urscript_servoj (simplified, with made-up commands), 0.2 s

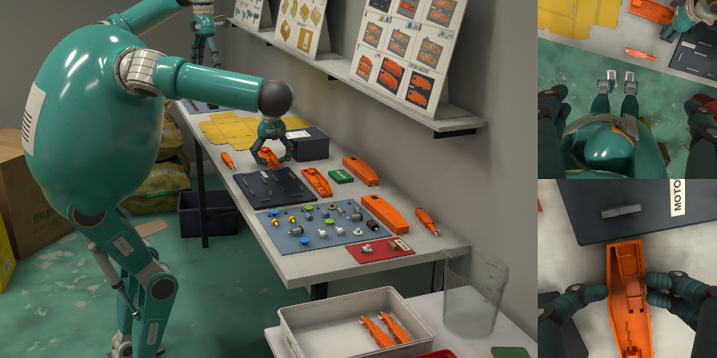R joints 80 63 -70 112 76 -81 -92, 444 -196 5, 1 -1 -100, -94 34 -1, 37, tips 0 -28 131, 12 25 131, -12 27 131. L joints 131 33 -63 107 -63 97 18, 298 -60 311, 0 0 -100, 0 -100 0, 126, tips 0 75 145, 12 -74 147, -12 -74 147. Torso joints 431. Base. Camera -385 -1627 661, 45 80 -39, 87 -50 -2
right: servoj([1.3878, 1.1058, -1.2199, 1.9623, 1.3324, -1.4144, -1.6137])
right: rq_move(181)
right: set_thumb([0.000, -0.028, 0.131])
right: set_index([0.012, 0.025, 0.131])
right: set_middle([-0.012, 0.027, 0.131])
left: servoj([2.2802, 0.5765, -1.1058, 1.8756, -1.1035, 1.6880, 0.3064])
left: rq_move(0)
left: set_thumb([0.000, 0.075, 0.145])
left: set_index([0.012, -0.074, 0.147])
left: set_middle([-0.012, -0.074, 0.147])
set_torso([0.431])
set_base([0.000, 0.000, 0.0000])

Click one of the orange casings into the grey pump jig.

right: servoj([1.3878, 1.1059, -1.2196, 1.9609, 1.3332, -1.4145, -1.6110])
right: rq_move(184)
right: set_thumb([0.000, -0.027, 0.129])
right: set_index([0.012, 0.023, 0.130])
right: set_middle([-0.012, 0.025, 0.130])
